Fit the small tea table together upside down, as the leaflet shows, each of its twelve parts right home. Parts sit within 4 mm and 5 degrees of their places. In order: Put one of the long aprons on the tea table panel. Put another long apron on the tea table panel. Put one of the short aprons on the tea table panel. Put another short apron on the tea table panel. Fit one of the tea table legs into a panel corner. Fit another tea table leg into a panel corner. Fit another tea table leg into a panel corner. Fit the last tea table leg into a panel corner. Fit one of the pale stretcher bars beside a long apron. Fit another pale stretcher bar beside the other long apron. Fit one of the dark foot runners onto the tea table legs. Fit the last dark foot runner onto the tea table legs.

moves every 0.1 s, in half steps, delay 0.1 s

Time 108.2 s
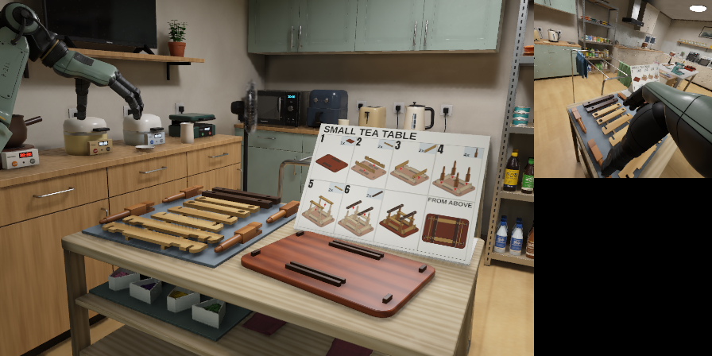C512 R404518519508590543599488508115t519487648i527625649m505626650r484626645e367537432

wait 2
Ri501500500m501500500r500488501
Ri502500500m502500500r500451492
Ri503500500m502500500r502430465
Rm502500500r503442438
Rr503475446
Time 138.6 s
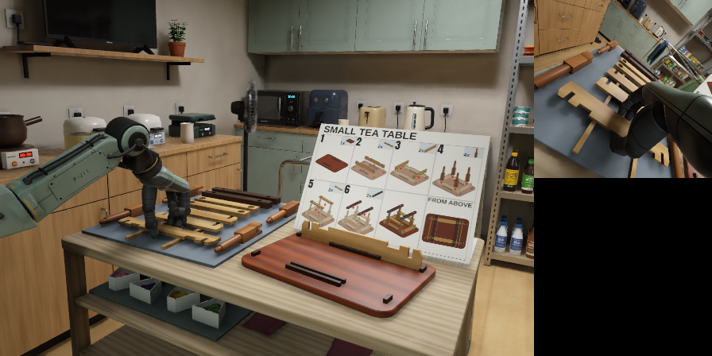C512 R440585498500600500548500588050t520522649i531591650m509591650r487549579e372557413

hold
hold
Rt500503500i500498500m500498500
Rt500507500i500495500m500495500
Rt500506500i500495500
Rt500505500i500495500m500495500
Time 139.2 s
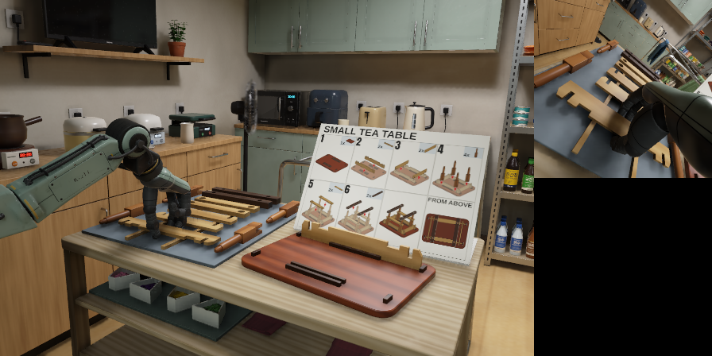C512 R440585498500600500548500588042t520526649i531587650m508587650r487549579e372557413

Rt500499500i500499500m500499500
Rt500505499i500498499m500498499
Rt501511498i499495499m499496499r500500497
Rt501516496i499493498m499494498r500500496
Ri499493499
R500496500i499492499m500493498r500500497
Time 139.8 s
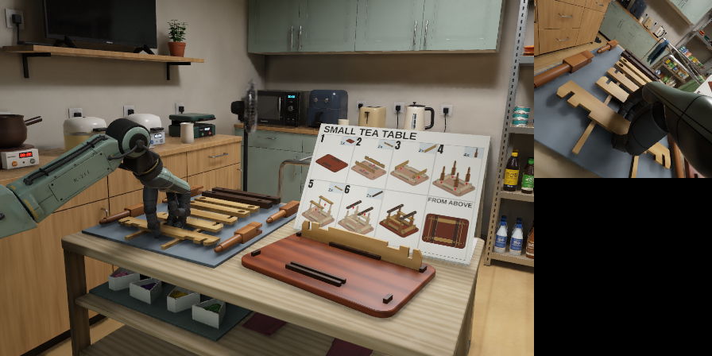C512 R440586498500600500548500588037t520529648i531585650m508586650r487549576e372557413

R500490500t501514497r500500497
R500478500r500500497
R500470500r500501497
R500470500
R500476500r500501497
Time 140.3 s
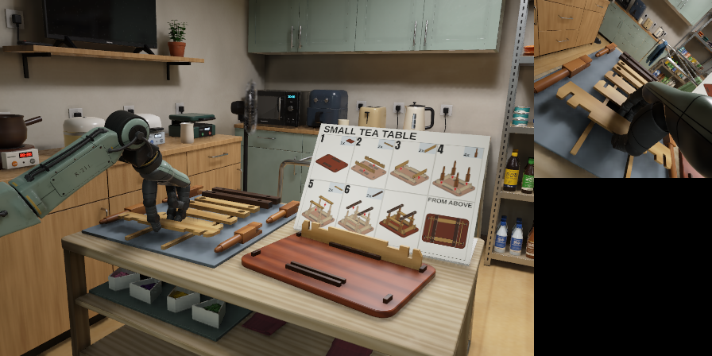C512 R440581498500600500548500588037t520529648i530585650m508585650r487549572e373557414

R500486500
R500494500r500501497
hold
hold
R506494494502500496500
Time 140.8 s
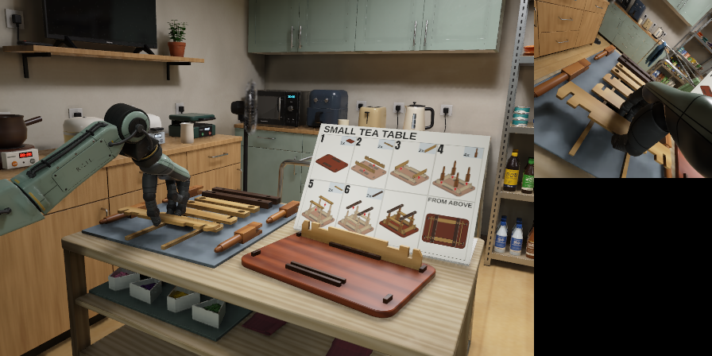C512 R440578498500600500548500588037t520529648i530585650m508585650r487551568e374557415

R513486487504502490500
R523476475509504482500
R536466466513504475500
R546464454513504471500
R557466445514504469500
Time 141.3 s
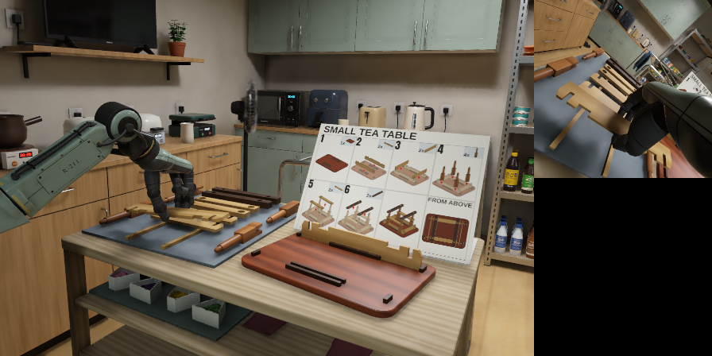C512 R448572493515598508549485586037t520529648i530585650m508585650r487551568e370557411

R567474437516504467500
R573480432516504469500
R578486430513504471500
R580490430511504473500
R580494430509506474500
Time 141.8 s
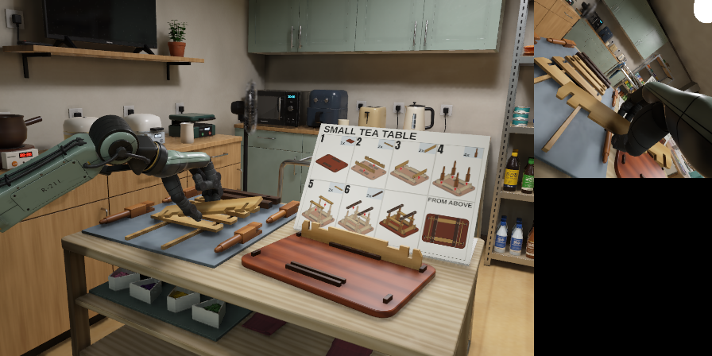C512 R469565475543588521544460580037t520529648i530585650m508585650r487551568e361557407

R582496430509506478500
R583498432507504486500
R585498432502504496500
R585500432498504508500
R587502432493504518500
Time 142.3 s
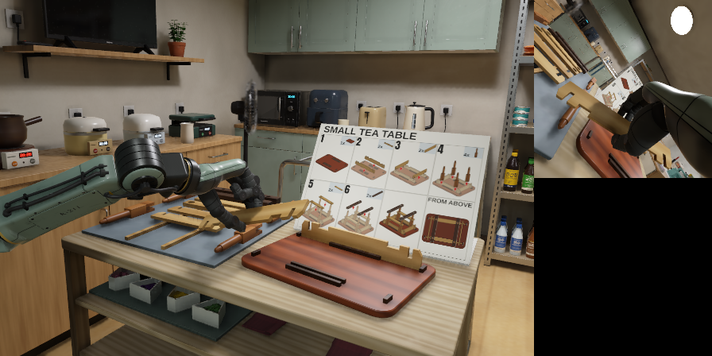C512 R493564457553581525541450576037t520529648i530585650m508585650r487551568e369557411

R587502432491504524500
R587502432491504526500t500514497m500493498r500501500
R587506434489506529500
R585512436488506531500
R581518440488504531500
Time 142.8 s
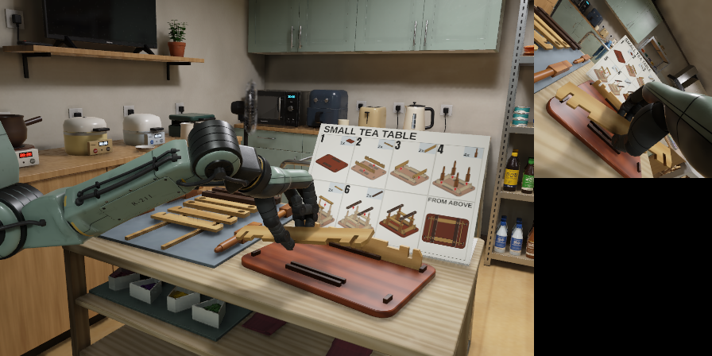C512 R517566438533593516554468578037t519529648i530585650m508585650r487551568e401552409

R573524446486504531500
R562530455489506529500
R552536464489506527500
R537538474491504522500
R525536483493502514500
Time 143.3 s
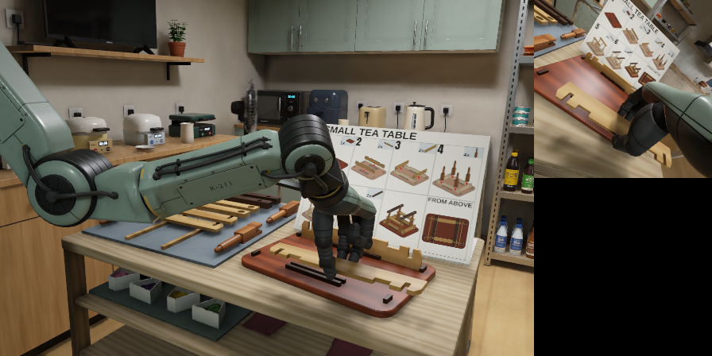C512 R534575425504600505563493578037t519529648i530585650m508585650r487552568e430537404

R512530491496502506500
R502520498
R498510502
hold
hold
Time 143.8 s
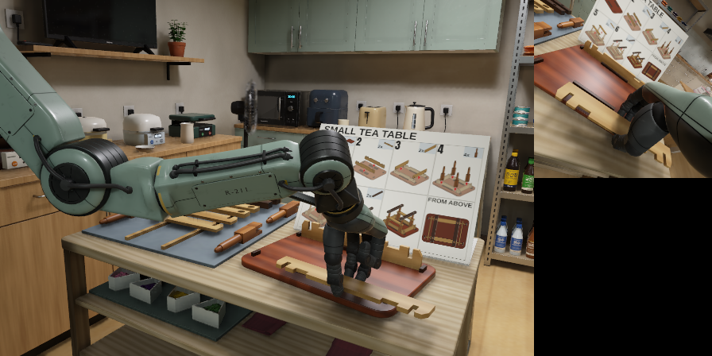C512 R536581423500600503564498577037t519529648i530585650m508585650r487552568e435533404

hold
R500504500
R500506500
R500510500
R500512500500502500500
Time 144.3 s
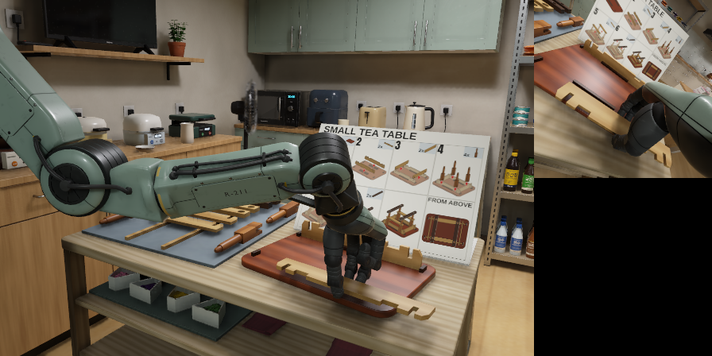C512 R536583423500600503564498577037t519529648i530585650m508585650r487552568e435533404

R500512500
R498508502t501510498i500494498m500494498
R498504502t500503500i500498500m500498500
Rt500499500i500501500m500501500
hold
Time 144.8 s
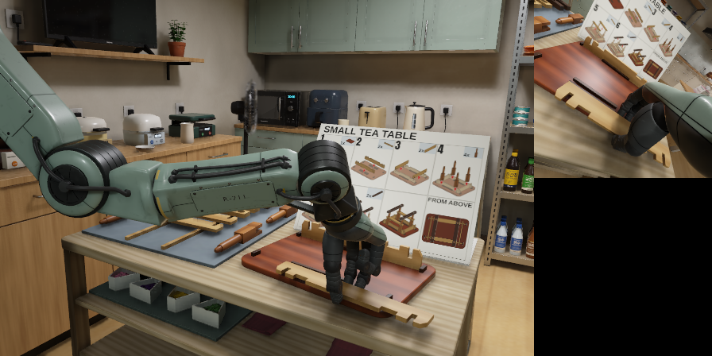C512 R536585424500600503565498576039t519528649i531585650m508585650r487552568e435534404

Ri500501500m500501500
Rt500500499i500501500m500501500
Rt500498500i500504500m500504500
Rt500497500
Rt500498500i500502500
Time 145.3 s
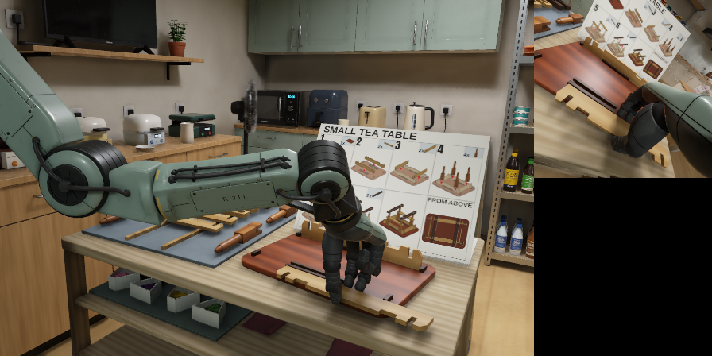C512 R536585424500600503564498576044t519526648i531589650m508589650r487552568e435534404

hold
R500502500502500498500
R500506498506498490500
R498512498513498485500r500500501
R500512500515498485500m500499500
R502510502515498487500
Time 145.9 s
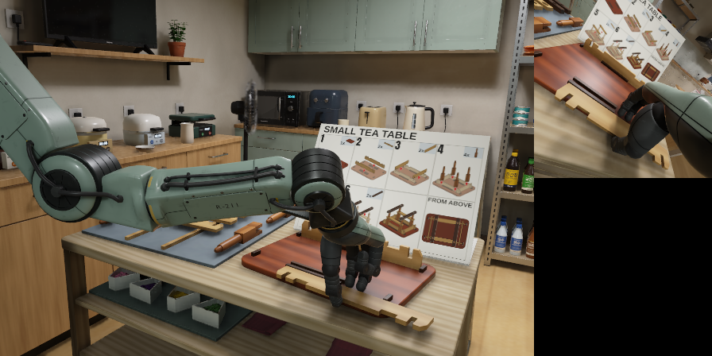C512 R536585424506599508563490577046t519525648i531589650m508590649r487552568e432536403

R502508502515500489500
R502502502515500489500
R498498500519500483500
R496496496525500477500t501499501i500498500m500499501r500497511
R494496494529500475500t501502500m500499500
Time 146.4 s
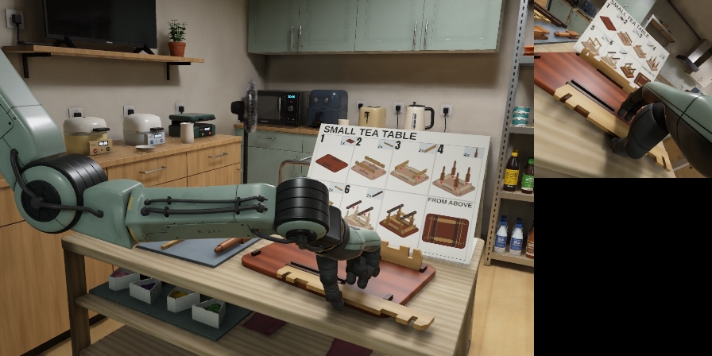C512 R536585424521594526559467573048t519523648i531589650m508589649r487551569e425540399

R492496492529500475500t501506499i500497499m500498499r500498506
R492498492529500475500t501511498i500496499m500496498r500501497
R492496492529500477500t501510499r500500496
R494492492525502479500t501510499i499496500m500496500r500500497
R494492496521502481500i500496500m500497500r500500497
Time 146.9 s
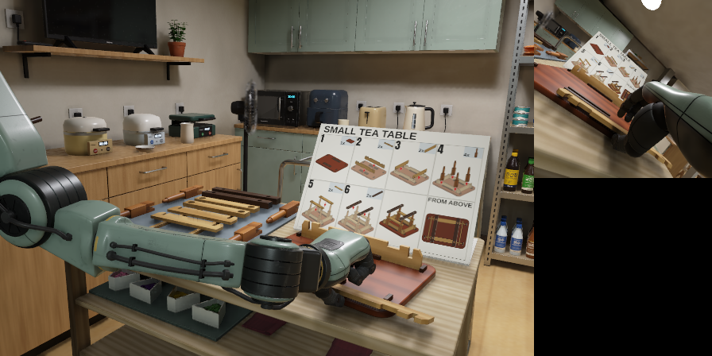C512 R535583423538579547550439562035t520531647i531585649m508585648r487549575e421543396

R498494498513500489500t500507499i500495500m499495500r500501497
R502496502t500504500i500496500r500501497
Rt500506499i500495499m500495499r500501497
Rt500503500m500496500r500501497
R500500502t500505499i500496500m500496500r500501497
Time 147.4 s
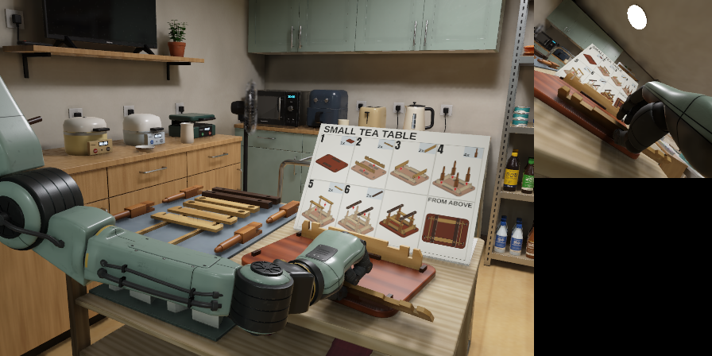C512 R535581423545571554545429555020t521539647i530578649m508579648r487550570e420543396

R502502502t500502500
Rt500505499i500496500m500496500r500501498
R500504500t500506499i499496499m500496499r500501499
Rt500503500i500497500m500497500
Rt500504500i500497500m500497500
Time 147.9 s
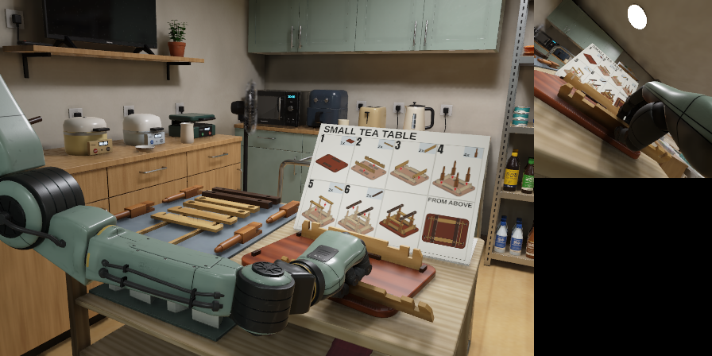C512 R536582423545571554545429555008t521546646i530572648m508573648r487552567e420543396

Rt500504499
R500498500t500506498i499495499m500496499
R500496500t500507498i499495499m500495499
R500488500
R498480500t501508498i500495499
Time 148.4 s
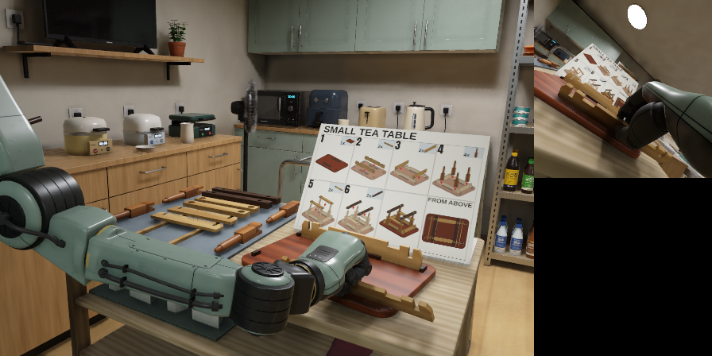C512 R536581423545571554545429555004t520547646i530570649m508570648r487552567e420543396

R498478500
R500482500t501509497i499494498m500495498
R500488500i499494498
Rt501510497
hold
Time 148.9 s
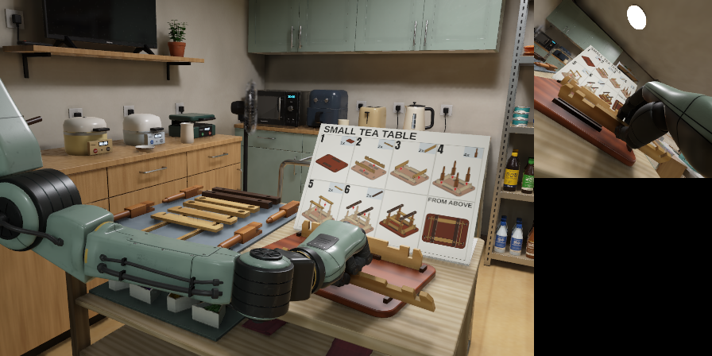C512 R536577423545571554545429555004t521547647i530569649m508569649r487552567e419543396

hold
R498490506500500502500
R491480512498500504500
R481470527494500506500
R470464543492500508500
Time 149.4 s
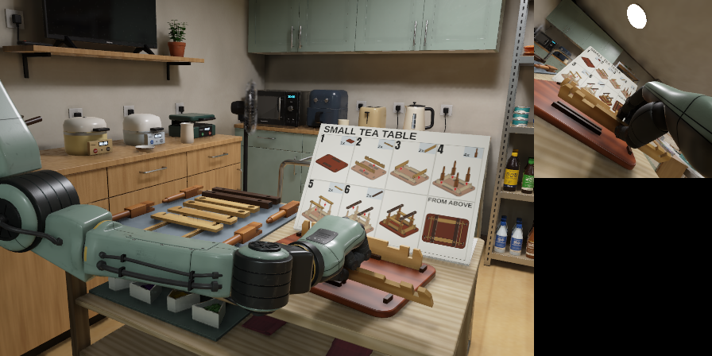C512 R534574425543573553546431556004t521547647i530569649m508570649r487552567e416545398

R461474558490500509500
R459490562490500509500
R463508554492500510500
R472522543494500508500
R483526525496498504500
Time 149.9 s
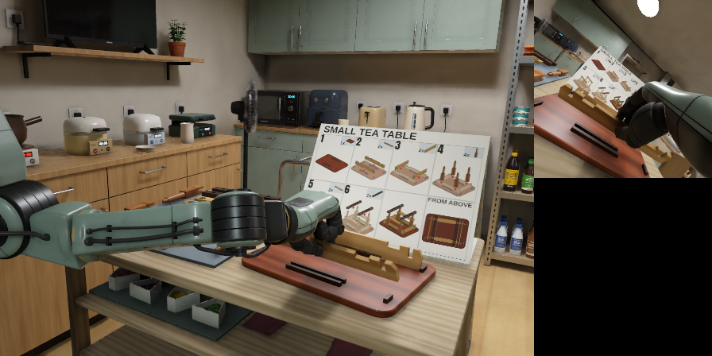C512 R524571438538580546552441562003t521547647i530569649m508570649r487552567e407550404

R494526510498498502500
R498518504
R500510502
hold
hold
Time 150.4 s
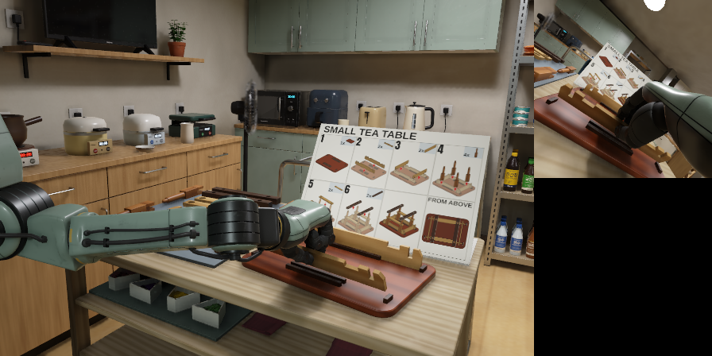C512 R522577441536582544553443563003t521547647i530569649m508570649r487552567e405551406

hold
R498500498498500502500
R498502498498502504500
R500506500498502502500
R500510500
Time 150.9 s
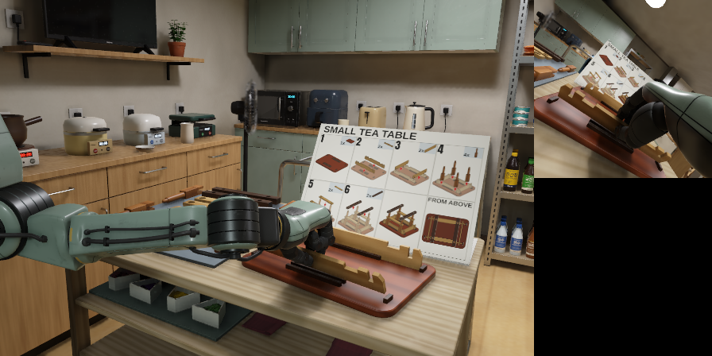C512 R522577441535583543554445563003t521547647i530569649m508570649r487552567e405551406

R500508498
R500504496
R500502496498500502500
R502500498494500504500
R504498502490500508500t502511496i499494498m499495499
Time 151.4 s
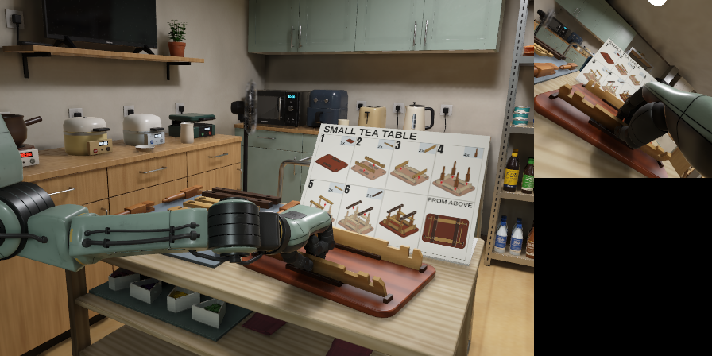C512 R522579440534585541555447565004t521547647i530569649m508570649r487552567e405551406

R506498504485500511500
R508498506479500517500
R509498510475500519500
R509498510475500521500
R508498510475500521500
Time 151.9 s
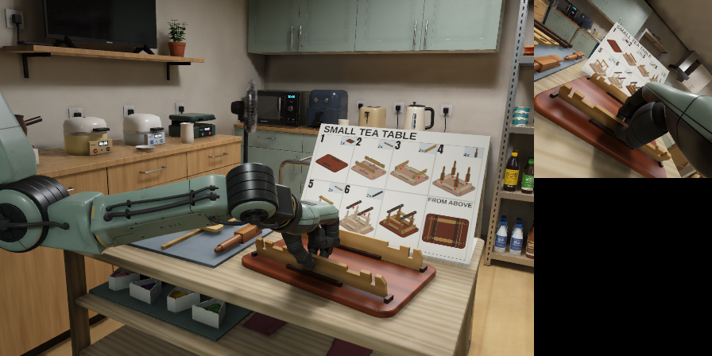C512 R523579442520595524561469573003t521547647i530569649m508570649r487552567e413548408

R508498510479500517500
R506500508483500513500
R502502506490500509500
R502502506494500506500
hold
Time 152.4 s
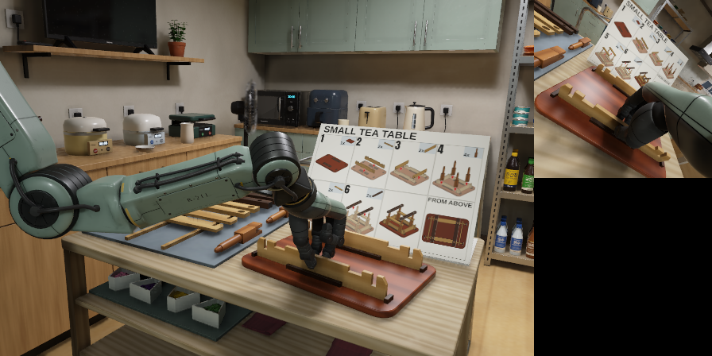C512 R524580443509599510563487576003t521547647i530569649m508569649r487552567e420544411

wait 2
Rt501506498i499497499m500497499
Rt500501500i500499500m500499500
Rt500499500i500501500m500501500
hold
Rt500499500i500501500m500501500
Ri500501500m500502500
Rt500497500i500503500m500503500
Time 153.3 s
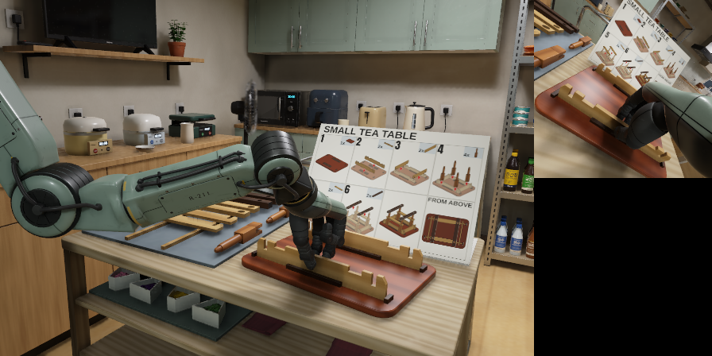C512 R524580444508599510563487576007t521545647i530571650m508571650r487552567e420544411

hold
Rt500497500m500502500r500499503
Rt499496501i500501500r500498506
Rt499496501i500501500m500501500r500499506
Rr500499507
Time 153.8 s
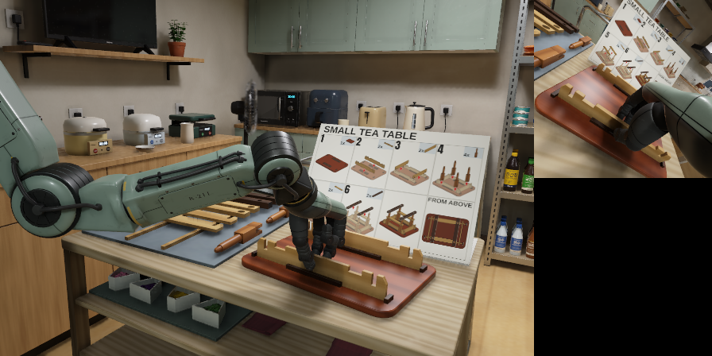C512 R524580444508599510563487576014t520541647i530574650m508574650r487551570e420544411

Rr500499506
Rt500499500r500498505
Ri500501500r500499503
hold
hold
